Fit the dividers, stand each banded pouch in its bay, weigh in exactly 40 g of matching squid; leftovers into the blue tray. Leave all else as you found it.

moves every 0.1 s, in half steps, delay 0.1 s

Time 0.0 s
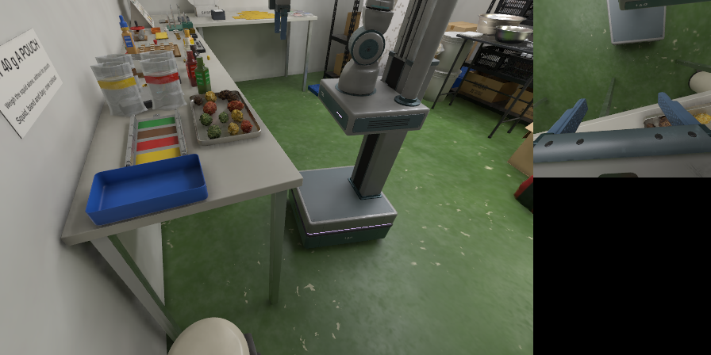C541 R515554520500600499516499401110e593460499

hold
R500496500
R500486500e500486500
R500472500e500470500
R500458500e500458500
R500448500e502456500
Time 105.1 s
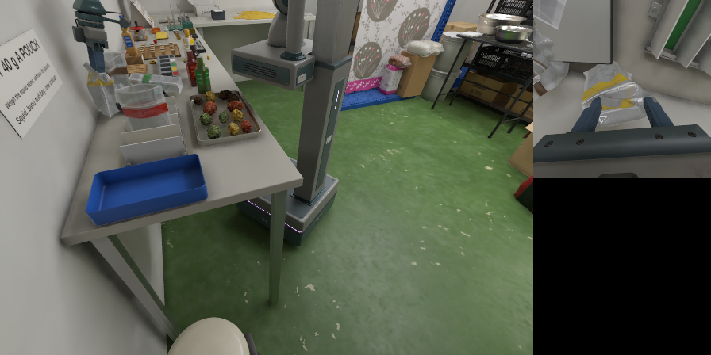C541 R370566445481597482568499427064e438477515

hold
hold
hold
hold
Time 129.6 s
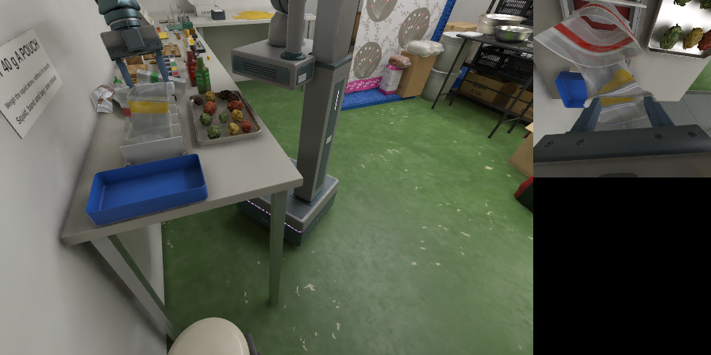C541 R437558388525592471584495554066e441486490

R499500502
hold
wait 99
R493510496504500493500
R485520494505500487500
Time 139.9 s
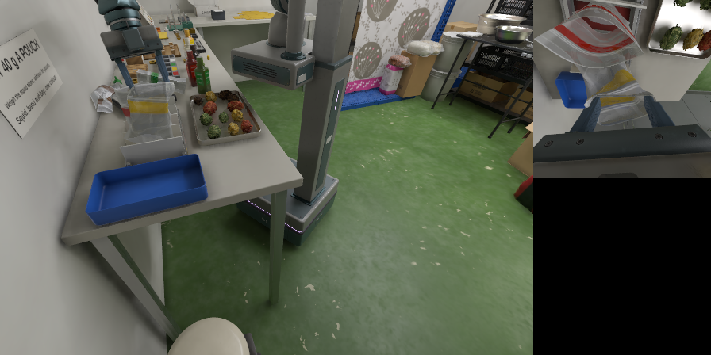C541 R437558389525592470584495554066e441486490

R480530491506500483500
R482528491506500485500
R483524494506500485500
R485522494505500487500
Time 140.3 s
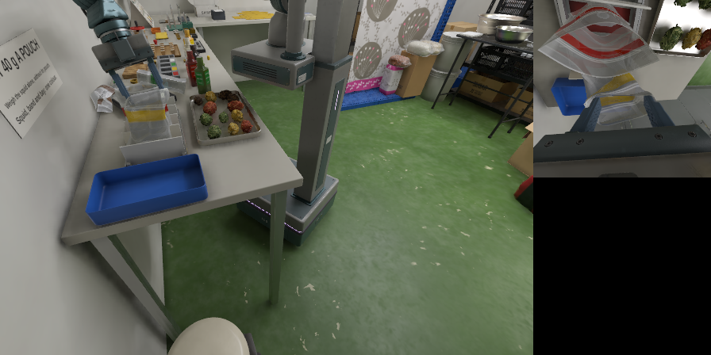C541 R433563387534591474583484554066e441496485

R485522494504500486500
R489522495503500488500
R489522495505500489500
R488520497505500489500
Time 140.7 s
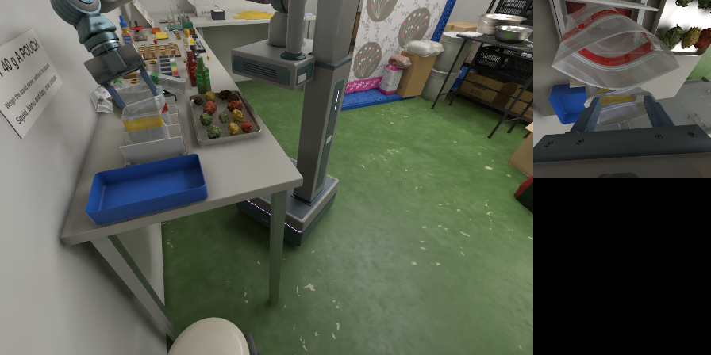C541 R430567386542588477581475553066e442505478

R494514498
hold
hold
hold
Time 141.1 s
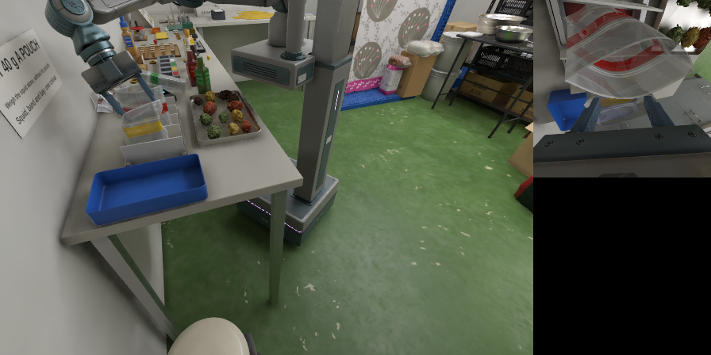C541 R428570385547586479579470553066e444510473

hold
hold
hold
R500500500
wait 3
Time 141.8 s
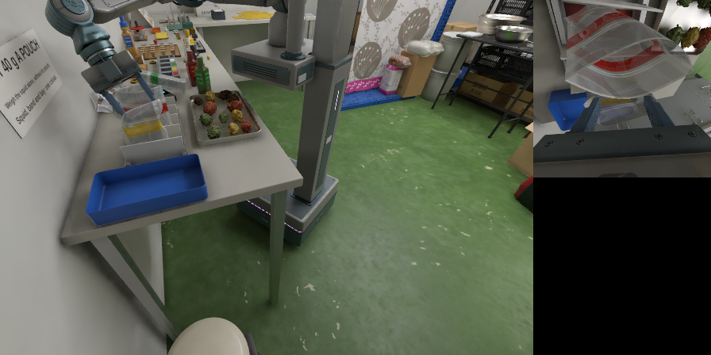C541 R428570385547586479580470553066e444510474

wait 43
R500500500500500500490
R500500500500500500490
R500500500500500500490
R500500500500500500490
R500500500500500500490
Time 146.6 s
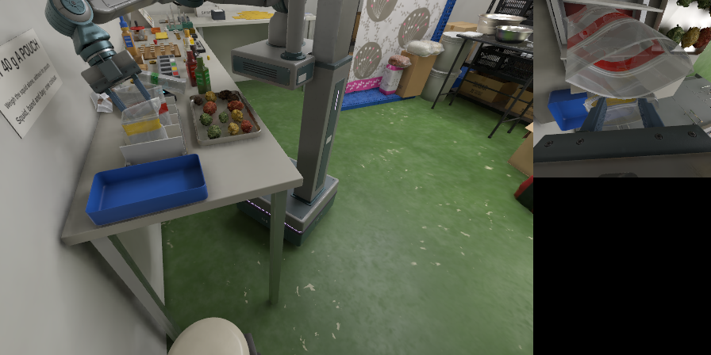C541 R428570385547586479580470553048e445510473

R502500501500500500490
hold
hold
hold
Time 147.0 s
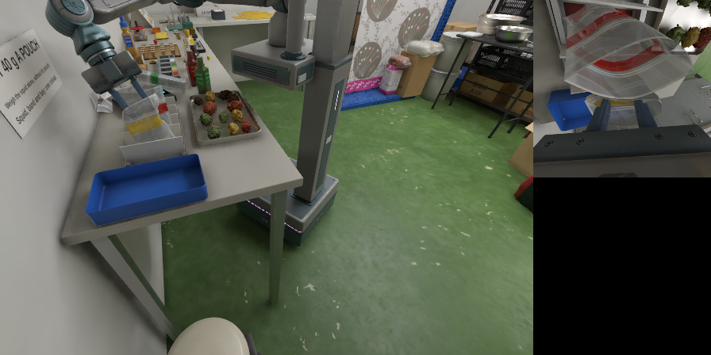C541 R428570385547586479580470553036e445510473

R500500500500500500482
hold
hold
R497484503504502507500
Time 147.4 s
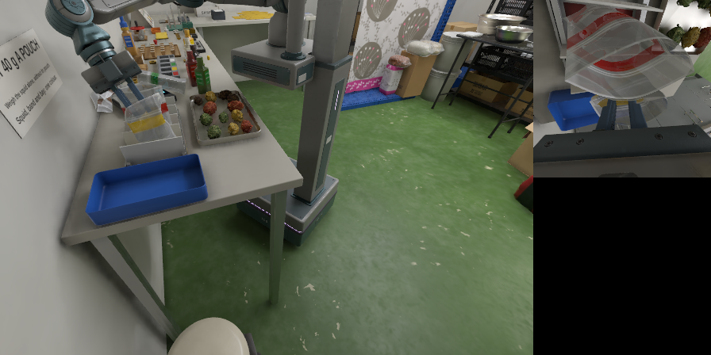C541 R428570385547586479580470553018e445511473

R493462504510506519500
R492446500515510529500
R495446495518510534500
R503458480520510536500
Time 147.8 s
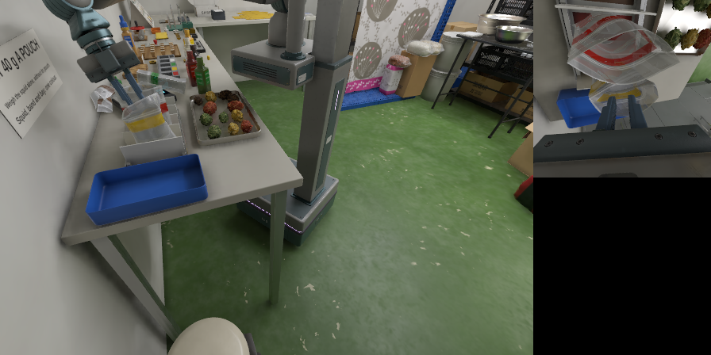C541 R427564385536592483584476548018e446503474

R513470464520510536500
R522482454520510534500
R525486451518510534500
R520492464514508524500
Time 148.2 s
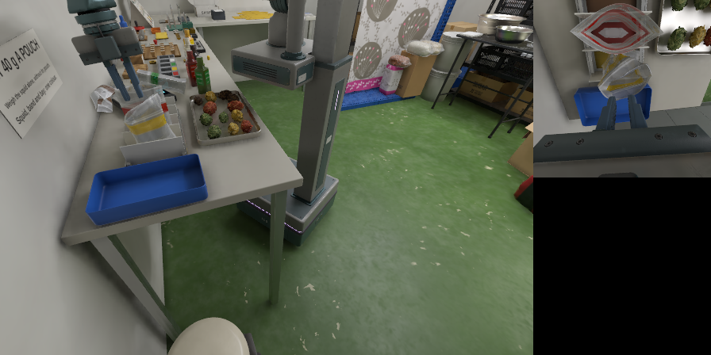C541 R429558379512599494592492539018e457495464

R509494482
hold
R497500503499500502500
R501500502
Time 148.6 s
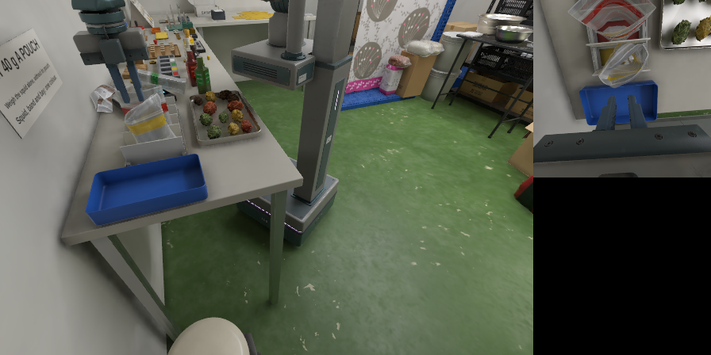C541 R431556374501600500593499536018e465498455

hold
hold
R498500506500516500482
R497498512500530500500
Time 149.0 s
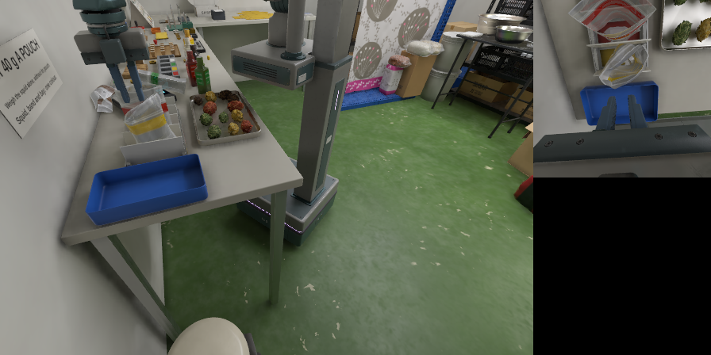C541 R431557374500600500593500536018e464497456

R494496515498538499500e480486522
R496498515498538499500
R496498515500538500500
R498496516500538500500
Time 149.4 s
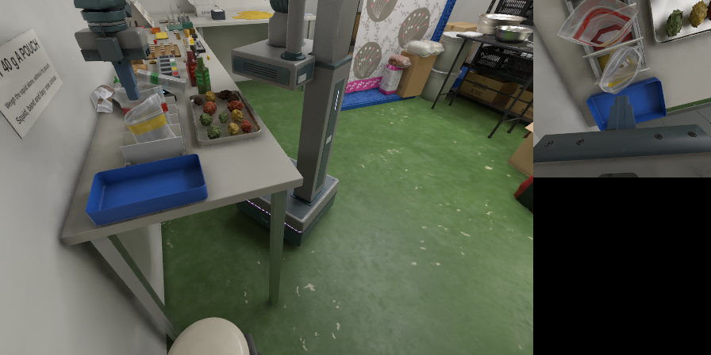C541 R431556377500600499599500513000e461494460

R498498516500538500500
R494498517500540500500
R496498515500540500500
R496498514500538500500
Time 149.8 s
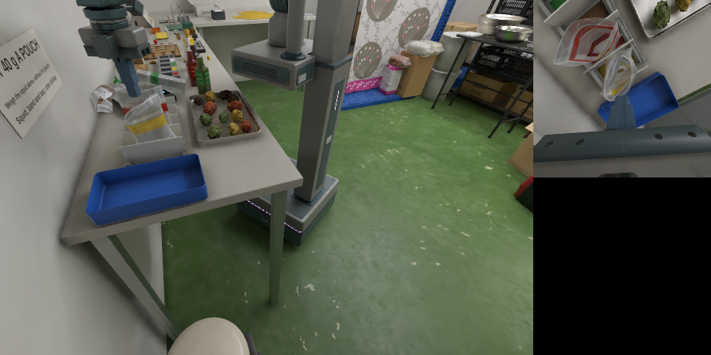C541 R430556380500600500599500485000e460490463

R496496515500538500500
R496496515500538500500
R496498515500538500500
R496498514500536500500
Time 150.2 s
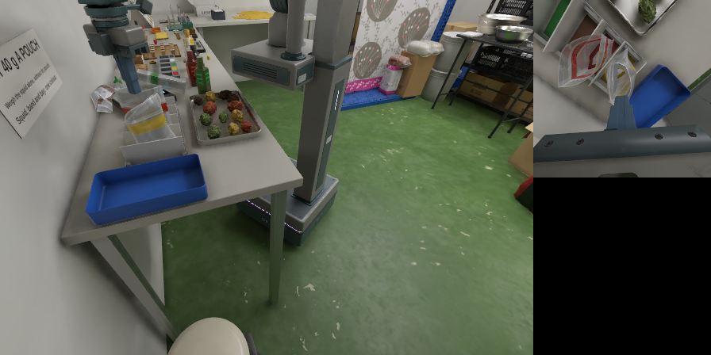C541 R429556383500600500591500459000e459487466

R497498510500522500500
R499500504500508500500
hold
hold
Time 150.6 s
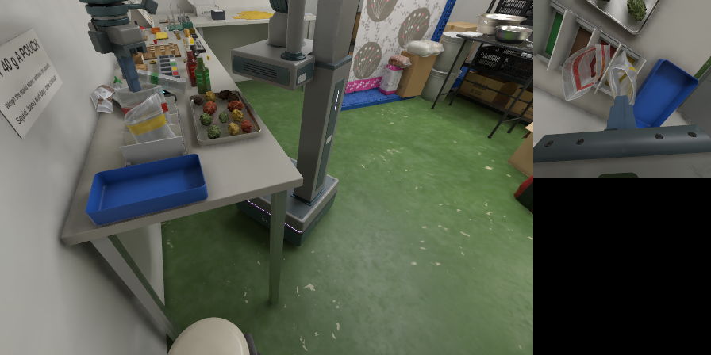C541 R428555385500600500583500444000e458485467

hold
hold
R501502502491500487500
R501506504482500475500
R500510506477500467500
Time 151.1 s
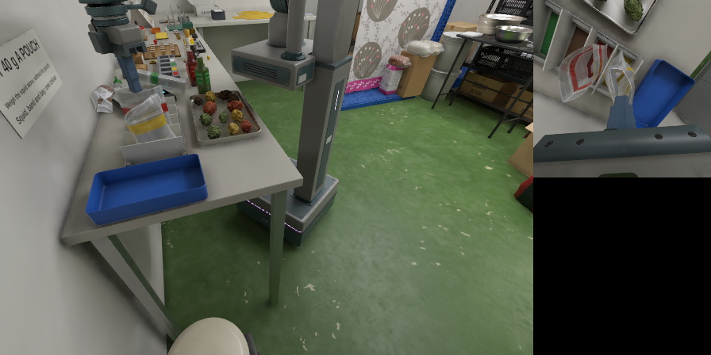C541 R429556385505600496583494444000e457485468

R503514503480500472500
R507520498488500482500
R507528496
R507532496
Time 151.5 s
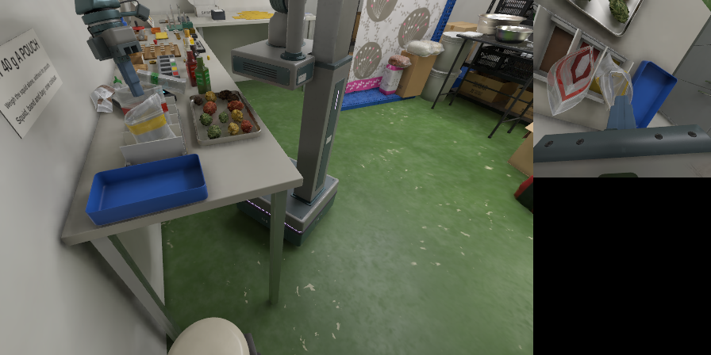C541 R429559385521597485580474446000e450488474

R507530496
R507530498
R507530498
R505532495e494520498
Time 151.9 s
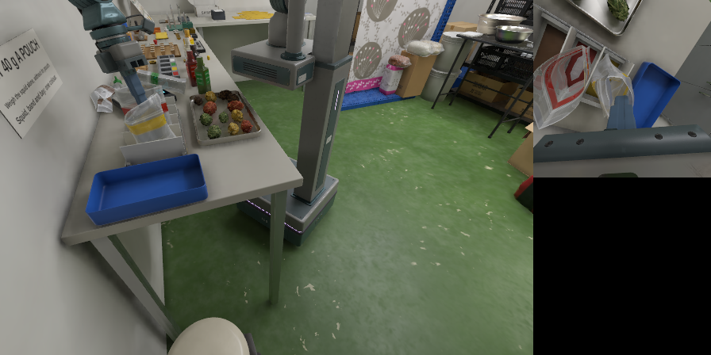C541 R431566385521597486580474446000e450491474

R505530495501500502500
R502528499508500510500
R502522501515500522500
R499520502519500530500
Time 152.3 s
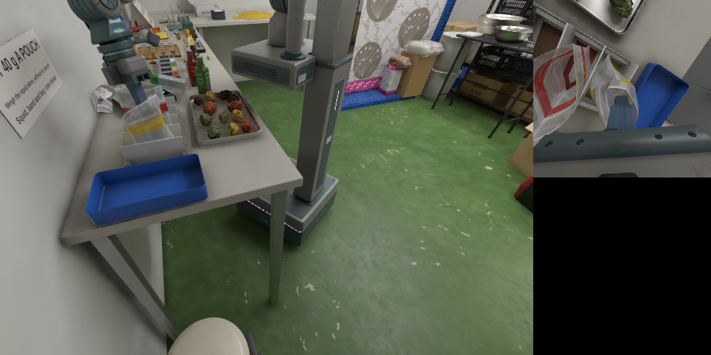C541 R431572384517598489581480445000e450494472

R497516503519500530500
R495510503513500520500
hold
hold
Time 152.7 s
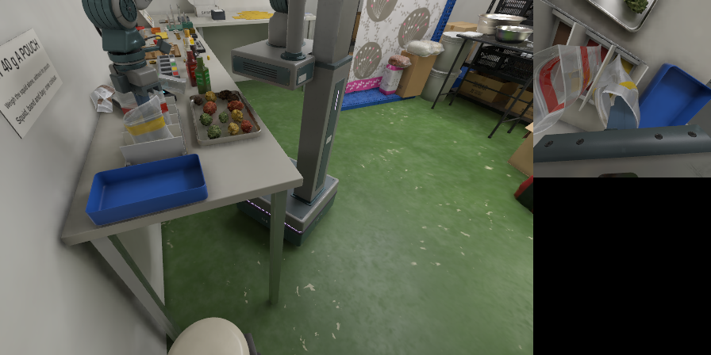C541 R431575384500600500583500444000e456492466

hold
R500500500
hold
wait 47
R497500503500500500524
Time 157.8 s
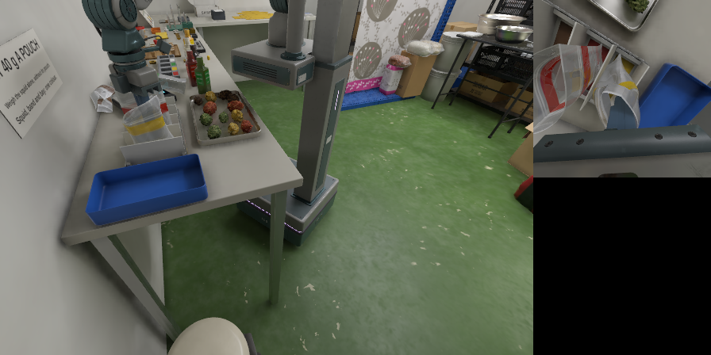C541 R431575384500600500583500444000e456492465

R492500506
R490500508
R490500506500500500518
hold
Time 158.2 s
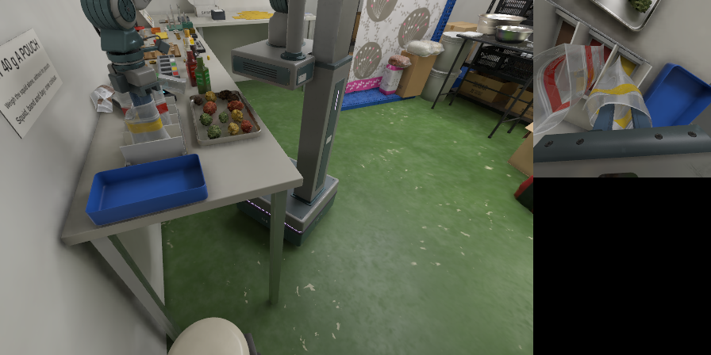C541 R429575385500600500583500444024e456492466

hold
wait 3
R499500502
R499500502500500500490
R500500500500500500490
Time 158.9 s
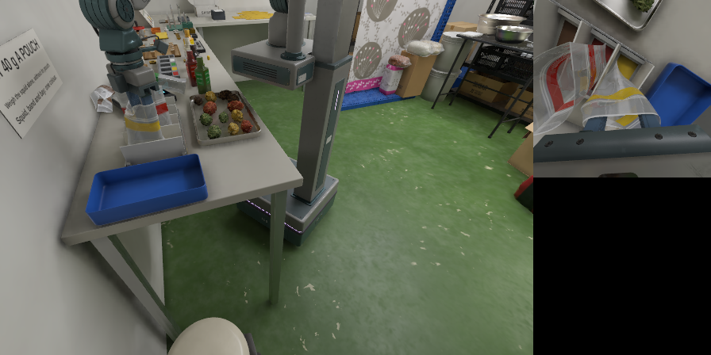C541 R429575385500600500583500444041e456492466

R500500500500500500490
R502500501500500500490
R499500502500500500490
R500498500500500500493
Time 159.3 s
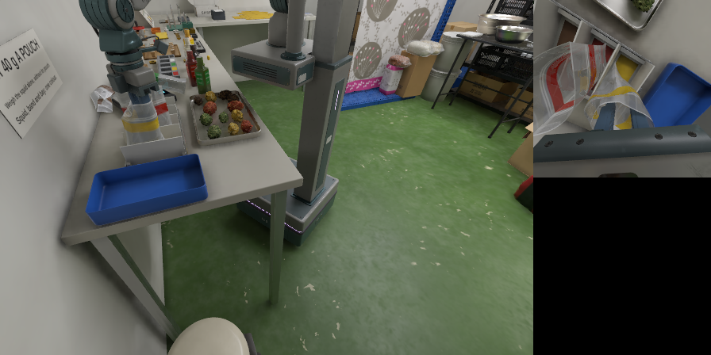C541 R429575385500600500583500444021e455493466

hold
hold
R502496501
R501476502
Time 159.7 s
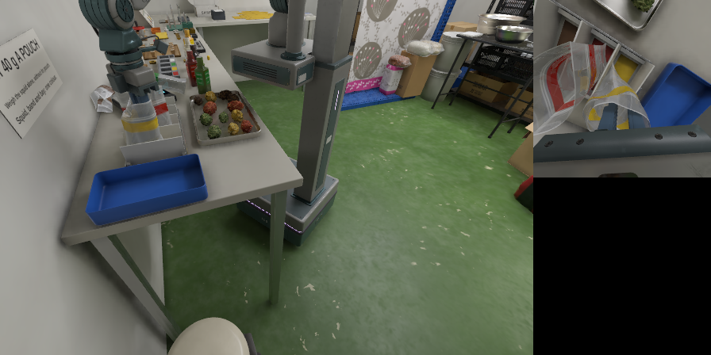C541 R429575385500600500583500444014e456493466

R499454502
R500438500
R499438498
R489440485
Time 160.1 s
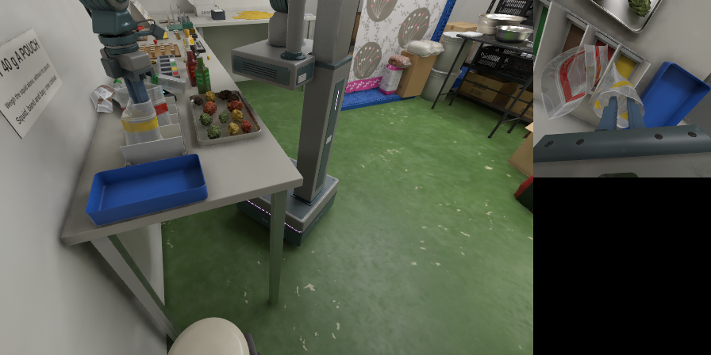C541 R429566385500600500583500444014e456489467

R479448476
R476462471
R478476472
R480484474
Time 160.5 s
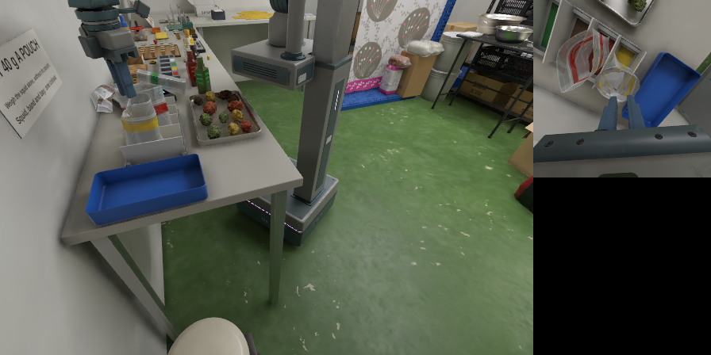C541 R425556380500600500583500444014e460491462

R485488479
R492494490
hold
hold
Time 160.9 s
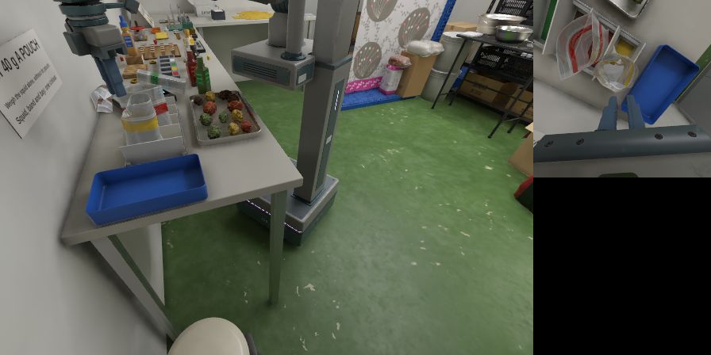C541 R422554377500600500583500444014e467503453

hold
R486500513499512504516
R474500530497524505500
R461500548494534507500
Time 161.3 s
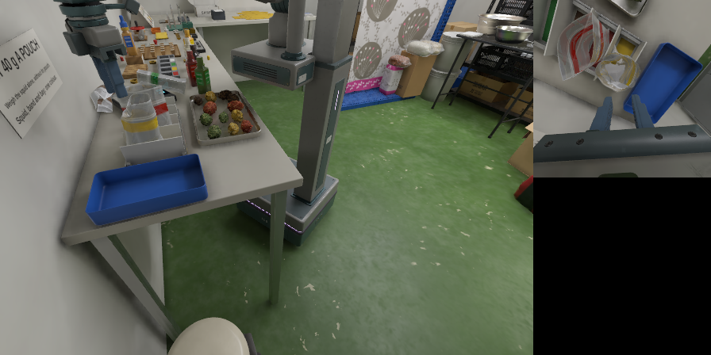C541 R421554378498600500580501440030e465501454

R459502555494538509500
R459504555494540509500e462442569
R458502557494540509500
R456502559494540509500
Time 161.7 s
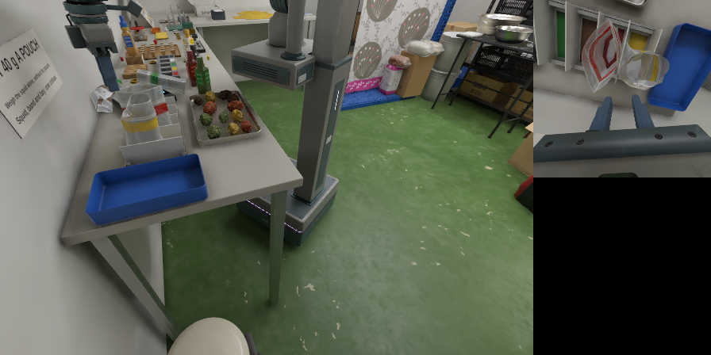C541 R413555388493600497564502423030e456487468

R454502558494540509500
R456504557494538509500
R456506557494540509500
R456508557496540509500
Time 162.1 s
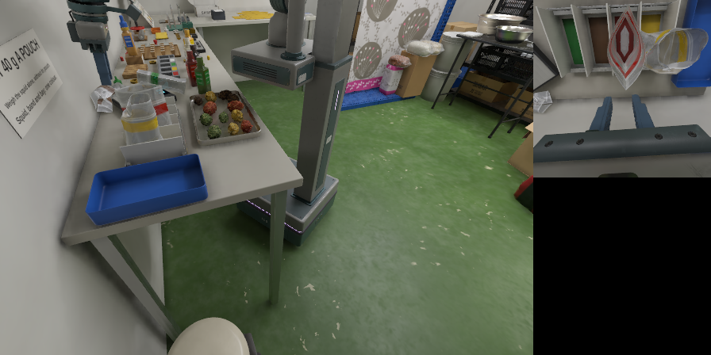C541 R403556401485599495537501407030e452479478

R456512559497540510500
R455516561499540510500
R457520563501540511500
R455522563503540511500
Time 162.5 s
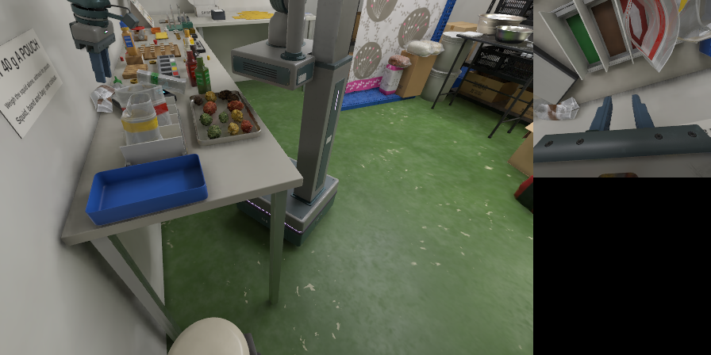C541 R394559413478597499509501400030e452474484

R455526561503540511500
R457526561503540511500
R459526562503540511500e490508506
R459524564503540511500e488512505
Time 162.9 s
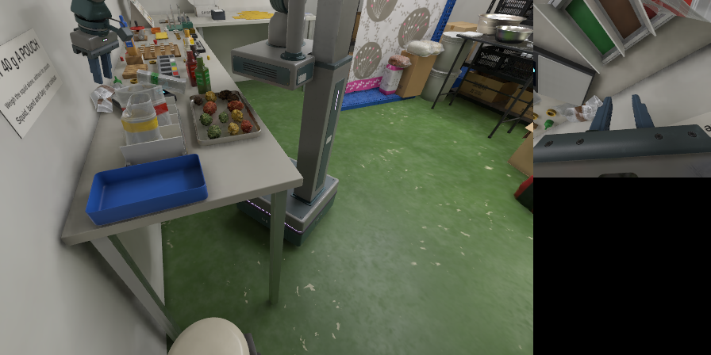C541 R385564426471595509480503402030e451473485

R457526563503540511500
R457524561503540511500
R460524560503538511500
R460524560503538511500
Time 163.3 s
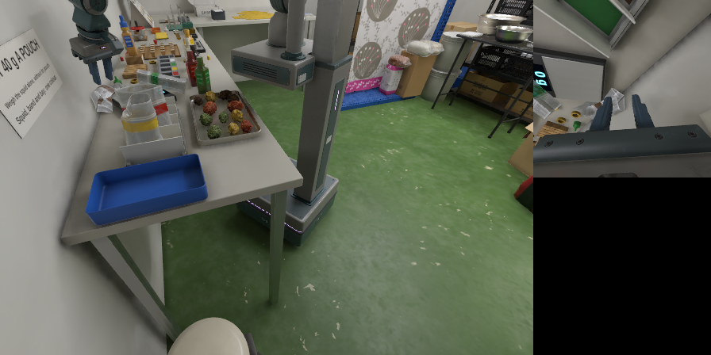C541 R376569438468593519453502412030e449476485

R462524558502536509500
R472516544500528506500
R486510523501514504500
R497500505
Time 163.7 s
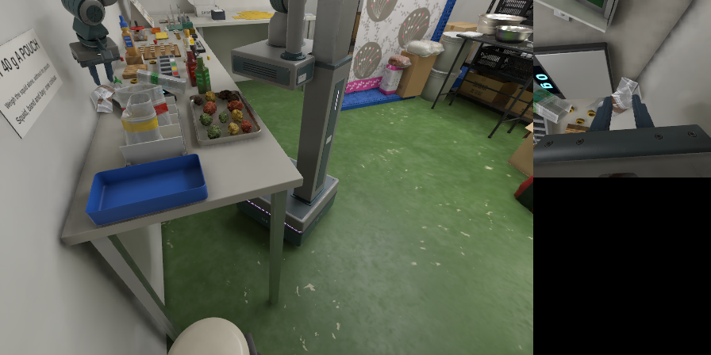C541 R369574449468591528435500424030e447481485

hold
hold
hold
R501500502509486498494
R501502502516474494500
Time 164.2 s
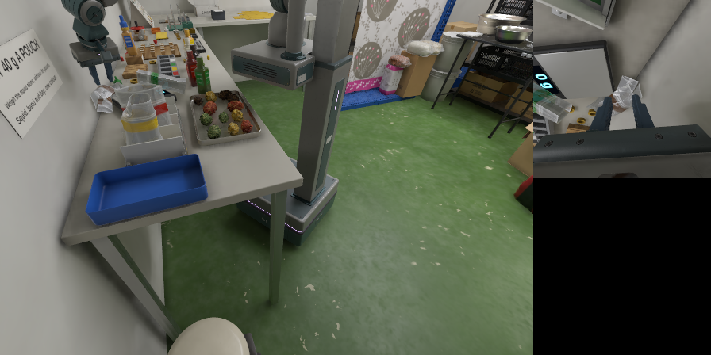C541 R369574449468590528434500425030e447481485

R503502505520466493500
R501502504522466493500
R501502504522466495500
R501502502520466495500
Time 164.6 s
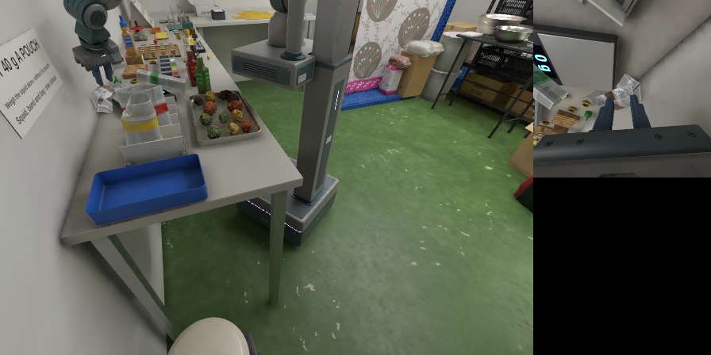C541 R369574450465588533452513413024e447482484

R501502504520466493500
R501500504522466493500
R501502502522468493500
R499502502520468495500
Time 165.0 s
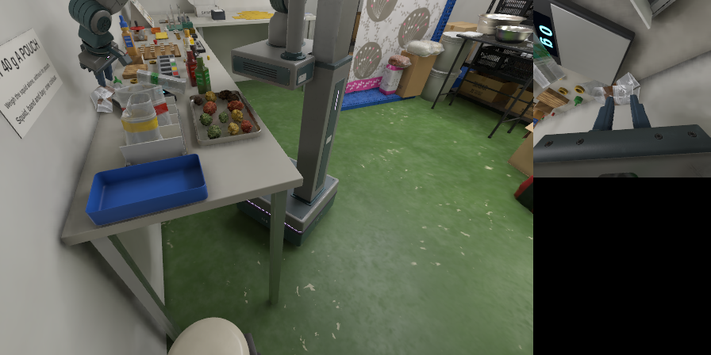C541 R370575450460584536475528407024e448482482

R499502504520466495500
R499502504522466493500
R499502502522466493500
R499502502522466493500
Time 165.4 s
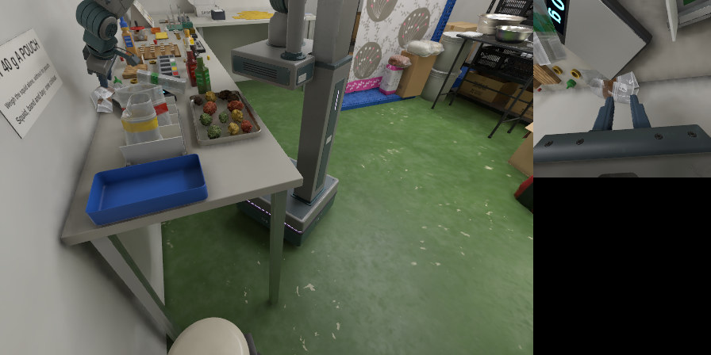C541 R369575451455580538498542409024e449482481

R499500502520466495500e501494502
R499500502520468495500
R499504502520468493500
R499504502523470490500
